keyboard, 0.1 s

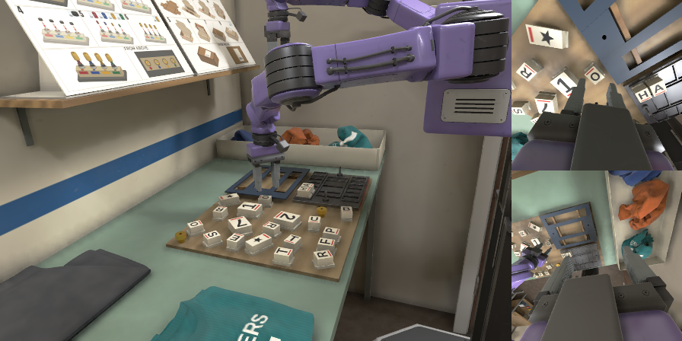R 78 52 1258, 0 100 0, 44 0 90, 94. L 12 375 942, 0 100 1, 94 0 34, 42. Base. Camera 452, -2 33 94, 100 5 0

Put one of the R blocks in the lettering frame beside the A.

L> a24 f1 s11 q9
